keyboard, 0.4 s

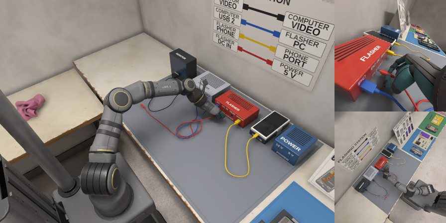R 160 769 724, 40 88 26, 56 0 -83, 1, tips 16 28 90, 16 46 92, 6 38 53. Base. Camera 796, -7 70 71, 99 11 0

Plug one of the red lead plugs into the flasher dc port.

> d1 x1 thumb 0 -7 3 index -1 5 4 middle 0 0 -1
